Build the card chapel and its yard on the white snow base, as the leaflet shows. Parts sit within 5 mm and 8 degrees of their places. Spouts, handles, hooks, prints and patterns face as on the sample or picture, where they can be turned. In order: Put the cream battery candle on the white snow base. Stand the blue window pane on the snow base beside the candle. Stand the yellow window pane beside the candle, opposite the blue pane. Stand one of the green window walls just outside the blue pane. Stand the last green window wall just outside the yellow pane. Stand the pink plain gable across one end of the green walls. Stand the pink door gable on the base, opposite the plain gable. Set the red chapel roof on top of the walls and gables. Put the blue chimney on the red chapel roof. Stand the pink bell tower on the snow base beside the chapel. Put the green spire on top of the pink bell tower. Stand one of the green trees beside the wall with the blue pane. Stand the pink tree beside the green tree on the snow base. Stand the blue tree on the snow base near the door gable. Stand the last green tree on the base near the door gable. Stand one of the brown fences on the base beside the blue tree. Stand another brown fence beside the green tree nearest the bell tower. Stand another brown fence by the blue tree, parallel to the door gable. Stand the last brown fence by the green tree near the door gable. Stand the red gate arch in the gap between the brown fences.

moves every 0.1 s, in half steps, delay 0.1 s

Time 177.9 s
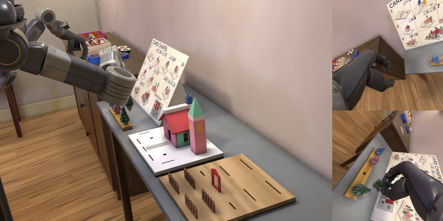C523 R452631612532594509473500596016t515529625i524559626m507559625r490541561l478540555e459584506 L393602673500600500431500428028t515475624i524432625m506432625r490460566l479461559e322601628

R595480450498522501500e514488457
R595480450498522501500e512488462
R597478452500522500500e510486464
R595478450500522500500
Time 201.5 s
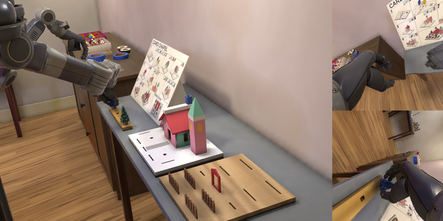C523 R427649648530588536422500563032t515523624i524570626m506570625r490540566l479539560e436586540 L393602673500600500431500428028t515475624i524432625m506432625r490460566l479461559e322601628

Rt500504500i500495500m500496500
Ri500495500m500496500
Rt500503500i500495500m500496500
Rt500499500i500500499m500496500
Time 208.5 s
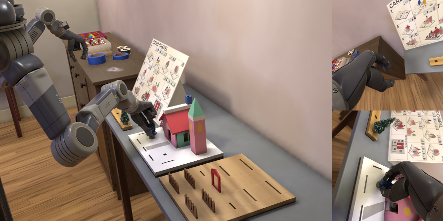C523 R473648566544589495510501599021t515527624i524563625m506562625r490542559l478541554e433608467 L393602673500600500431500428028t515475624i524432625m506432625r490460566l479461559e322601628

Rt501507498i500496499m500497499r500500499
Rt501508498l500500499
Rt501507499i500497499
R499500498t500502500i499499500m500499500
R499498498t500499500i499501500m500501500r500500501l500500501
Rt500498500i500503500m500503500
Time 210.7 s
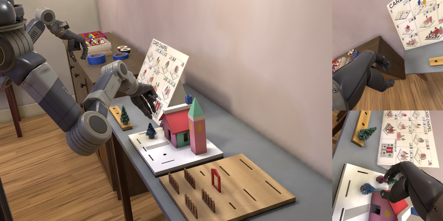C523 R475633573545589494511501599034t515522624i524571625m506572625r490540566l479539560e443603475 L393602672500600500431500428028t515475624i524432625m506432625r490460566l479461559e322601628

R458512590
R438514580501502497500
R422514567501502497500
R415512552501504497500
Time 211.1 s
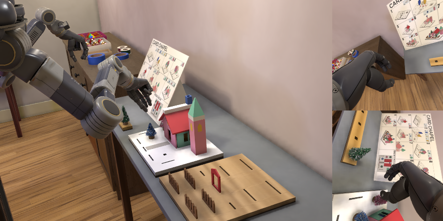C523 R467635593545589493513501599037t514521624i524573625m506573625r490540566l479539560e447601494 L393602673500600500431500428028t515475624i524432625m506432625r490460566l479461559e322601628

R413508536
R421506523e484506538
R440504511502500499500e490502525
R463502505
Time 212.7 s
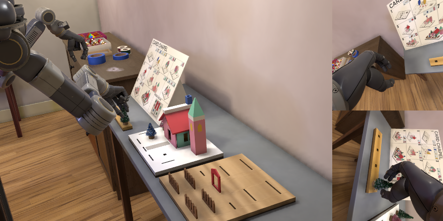C523 R445644604546588493515500599031t515525624i523570625m506570625r490540566l478539559e440605507 L393602673500600500431500428028t515475624i524432625m506432625r490460566l479461559e322601628

Rt500503500i500496500m500496500r500500501
Rt500503500i500495500m500496500
Rt500503500i500496500m500496500
Rt500503500i500496500m500496500
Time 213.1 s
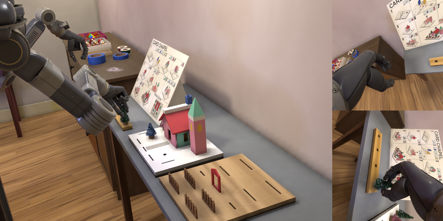C523 R445644604546588493515500599021t515529624i524565625m506565625r490540566l478539560e440605507 L393602673500600500431500428028t515475624i524432625m506432625r490460566l479461559e322601628

Rt500503500i500495500m500495500
R499500498t500501500i500497500m500495500
Rt500498500i500501500m500495500
Rt500502500i500498500m500500499l501500499
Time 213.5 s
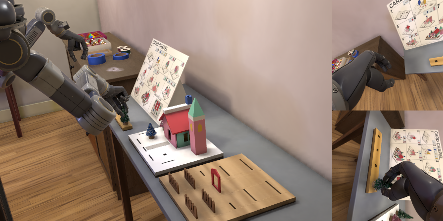C523 R445644604546588493515500599017t515529624i524562626m506560625r490540566l478539560e440605507 L393602673500600500431500428028t515475624i524432625m506432625r490460566l479461559e322601628

Rt500506499i500497499m500500499r500500498l501500498
Rr500500497l501500497
Rt501506499m500498500r500500497
Rr500500497l500500498
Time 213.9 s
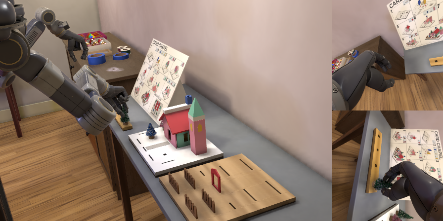C523 R445644604546588493515500599016t514530624i524561625m506561625r490540564l479539558e440605507 L393602673500600500431500428028t515475624i524432625m506432625r490460566l479461559e322601628

Rl500500498
R499498498i499497499r500501498l500501498
R499492498
R499484498
R499476498
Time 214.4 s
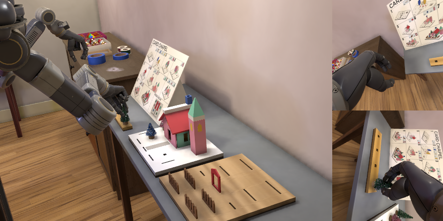C523 R445643604546588493515500599016t515530625i524561625m507560626r490541561l479540555e440605507 L393602673500600500431500428028t515475624i524432625m506432625r490460566l479461559e322601628

R499470498
R499474498
R499482498
R499490496
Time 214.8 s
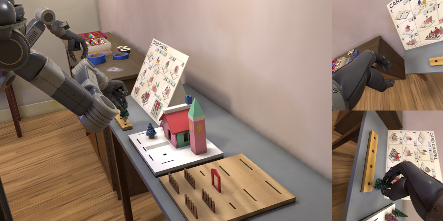C523 R445638604546588493515500599016t515530625i524561625m507560626r490541561l479540555e441604508 L393602673500600500431500428028t515475624i524432625m506432625r490460566l479461559e322601628

hold
hold
R499498498
R499496498
R499486498
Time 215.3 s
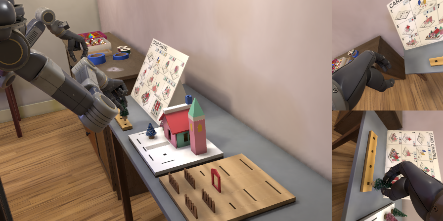C523 R445637604546588493515500599016t515530625i524561625m507560626r490541561l479540555e442603508 L393602673500600500431500428028t515475624i524432625m506432625r490460566l479461559e322601628

R502472493
R512456474e517488487
R525446452e522490466
R538456431e514502439
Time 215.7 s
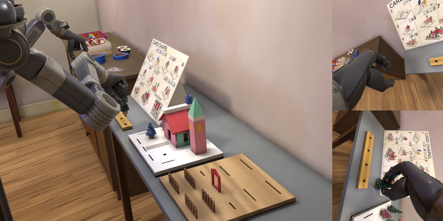C523 R447630600546588493515500599016t515530625i524561625m507560626r490541561l479540555e444602507 L393602673500600500431500428028t515475624i524432625m506432625r490460566l479461559e322601628

R549472414e504510418
R552478404500498500500e495512406
R552478404e491508405
R553480406e486502409
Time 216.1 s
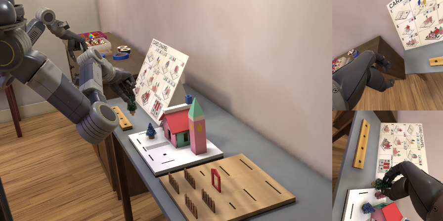C523 R457624582547588494514500599016t515530625i524561625m506560626r490541561l479540555e445604490 L393602672500600500430500428028t515475624i524432625m506432625r490460566l479461559e322601628

R552480409498498501500e483496413
R553480406e479492414
R555480405e475488415
R552480404500500500500e474482418
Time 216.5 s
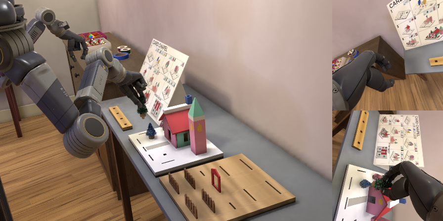C523 R469619562546588494513500599016t515530625i524561625m507560626r490541561l479540555e440603470 L393602673500600500431500428028t515475624i524432625m506432625r490460566l479461559e322601628

R553480406e472478423
R553486406500498500500e466480430
R551500411e460484438
R538540431
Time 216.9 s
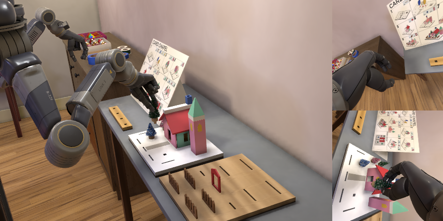C523 R481616541547588495511500599016t515530625i524561625m506560626r490541561l479540555e433599453 L393602672500600500431500428028t515475624i524432625m506432625r490460566l479461559e322601628

R525578457498500501500
R511588479
R502576493
R497554499
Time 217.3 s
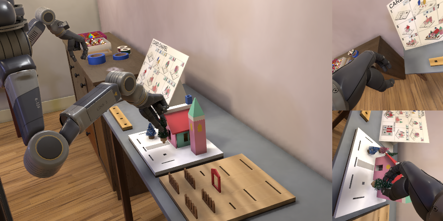C523 R485632533546589494511500599016t515530625i524561625m506560626r490541561l479540555e422602447 L393602672500600500431500428028t515475624i524432625m506432625r490460566l479461559e322601628

R497532499
R499514498
hold
R497500499t502505499i500497500m500497499
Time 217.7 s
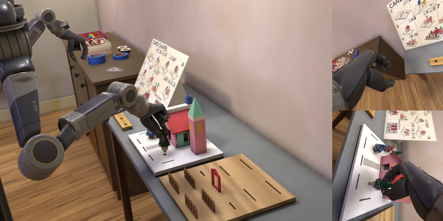C523 R485638533546588494511501599016t515530625i524561625m506560626r490541561l479540555e418604448 L393602672500600500431500428028t515475624i524432625m506432625r490460566l479461559e322601628

hold
R497500499
R497504499
R499510498
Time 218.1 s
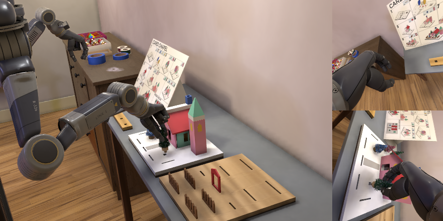C523 R485638533546588494511501599016t516530625i524561626m507560625r490541561l479540555e418604448 L393602672500600500431500428028t515475624i524432625m506432625r490460566l479461559e322601628

R499508498
R497504499
R497504499
R499504498
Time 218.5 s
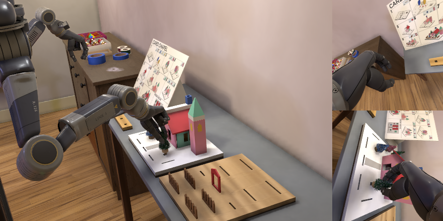C523 R485640533546588494511501599016t516530625i524561626m507560625r490541561l479540555e417605448 L393602672500600500431500428028t515475624i524432625m506432625r490460566l479461559e322601628

R499504498
R499506498
R499508498t500505499
R499510498
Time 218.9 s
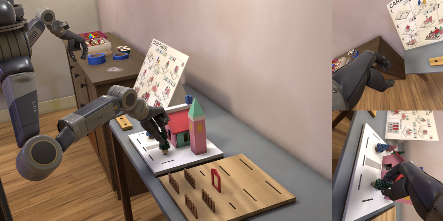C523 R485641533547588495511500599016t516530625i524561626m507559625r490541561l479540555e417605448 L393602672500600500431500428028t515475624i524432625m506432625r490460566l479461559e322601628

R499510498
hold
hold
R501500497
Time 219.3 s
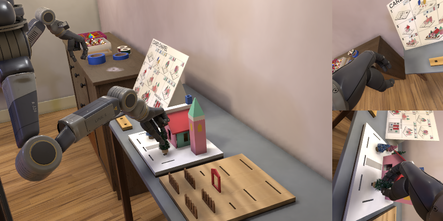C523 R485641533547588495511500599016t515529625i524561626m507559625r490541561l479540555e416605448 L393602673500600500431500428028t515475624i524432625m506432625r490460566l479461559e322601628

R501496497
R499492498
R497488499
R497490499
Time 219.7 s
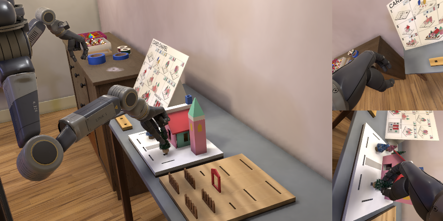C523 R485640533546589494511501599017t515529625i524561626m507560625r490541561l479540555e417605448 L393602673500600500431500428028t515475624i524432625m506432625r490460566l479461559e322601628

hold
hold
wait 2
R500500500501500502500
R500498500502500506500
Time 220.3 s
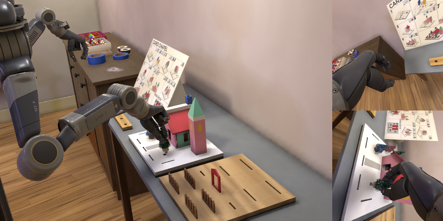C523 R485640533546589494511501599017t515529625i524561626m507560625r490541561l479540555e417605448 L393602672500600500431500428028t515475624i524432625m506432625r490460566l479461559e322601628

R499500498502500510500
R501500497502500510500
R503498497501500508500
R499498498500500506500
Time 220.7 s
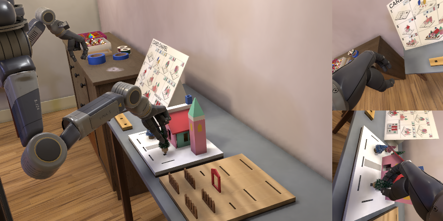C523 R485640533540591495511500599017t515529625i524561626m507560625r490541561l479540555e420604448 L393602672500600500431500428028t515475624i524432625m506432625r490460566l479461559e322601628

R499500498501500504500
hold
Ri499497499m500499499
R497498499
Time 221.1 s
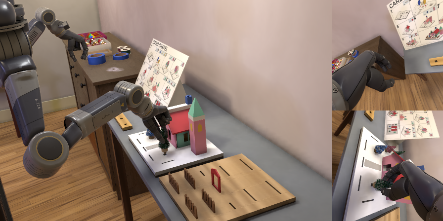C523 R486640533538593496511500599017t515529625i524561626m507560625r490541561l479540555e421603448 L393602672500600500431500428028t515475624i524432625m506432625r490460566l479461559e322601628

hold
R497500499
R499502498
R499504498498500501500
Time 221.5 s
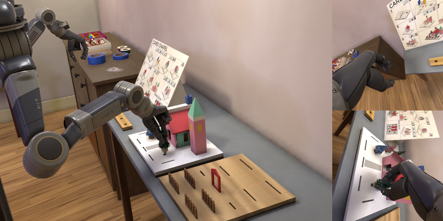C523 R485640533538592496511500599017t515529625i524562626m507560625r490541561l479540555e421603448 L393602672500600500431500428028t515475624i524432625m506432625r490460566l479461559e322601628

hold
R500504500
R497504499
R497504499
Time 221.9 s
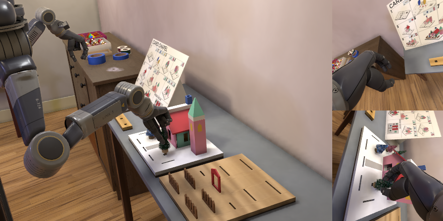C523 R486641533537593495511501599017t515529625i524562626m507560625r490541561l479540555e421603448 L393602672500600500431500428028t515475624i524432625m506432625r490460566l479461559e322601628

R497506499
R499508498
R499510498
hold
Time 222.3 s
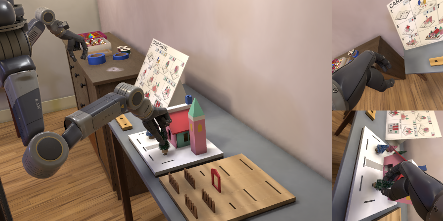C523 R485642533538592495511501599017t515529625i524561626m507560625r490541561l479540555e421603448 L393602672500600500431500428028t515475624i524432625m506432625r490460566l479461559e322601628

hold
hold
R499500498
R499494498500500500500
R499492498
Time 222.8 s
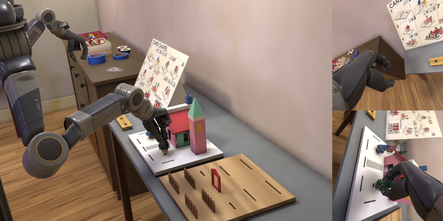C523 R485642534537593495511501599017t515529625i524562626m507560625r490541561l479540555e421603448 L393602672500600500431500428028t515475624i524432625m506432625r490460566l479461559e322601628

R499488498
hold
hold
hold
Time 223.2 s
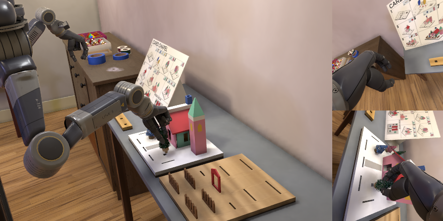C523 R485640533538593495511501599017t515529625i524562626m507560625r490541561l479540555e421603448 L393602672500600500431500428028t515475624i524432625m506432625r490460566l479461559e322601628

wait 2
R500500500501500502500
R499500498501500504500m500499500
R499500498501500508500
R501498497500500513500
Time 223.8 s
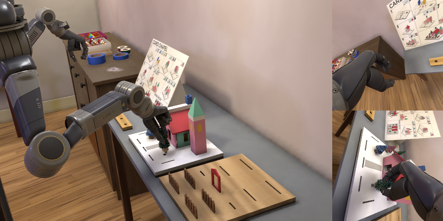C523 R485640534536593496511500599017t515529625i524562626m507560625r490541561l479540555e422603448 L393602672500600500431500428028t515475624i524432625m506432625r490460566l479461559e322601628

R501498497502500510500
R501500497500500506500
hold
R497498499
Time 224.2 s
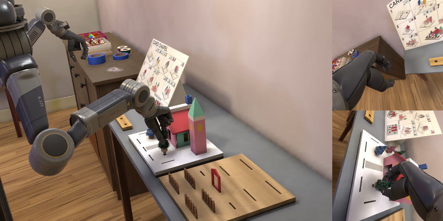C523 R486641533529596496511501599017t515529625i524562626m507560625r490541561l479540555e425602448 L393602672500600500431500428028t515475624i524432625m506432625r490460566l479461559e322601628

hold
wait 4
R498500501
hold
hold
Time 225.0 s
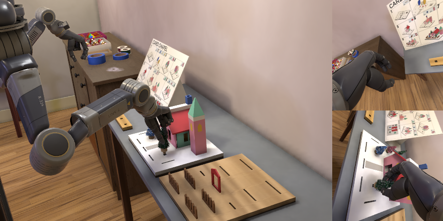C523 R485641534529596496511501599017t515529625i524562626m507560625r490541561l479540555e425601448 L393602672500600500431500428028t515475624i524432625m506432625r490460566l479461559e322601628

hold
R499500498502500499500
R499502498
R499504498
R499504498
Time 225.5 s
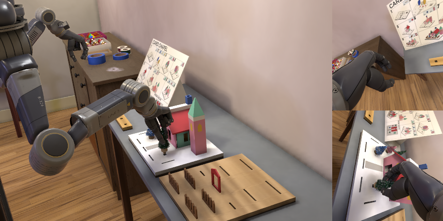C523 R486641534529596497511500599017t515529625i524562626m507560625r490541561l479540555e424602448 L393602672500600500431500428028t515475624i524432625m506432625r490460566l479461559e322601628

R499504498
R497504499
R497504499
R499504498
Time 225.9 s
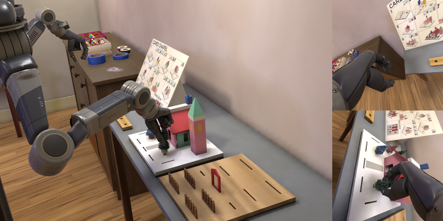C523 R485642534529596496511500599017t515529625i524562626m507560625r490541561l479540555e424602449 L393602672500600500431500428028t515475624i524432625m506432625r490460566l479461559e322601628

R499506498
R499506498
hold
hold
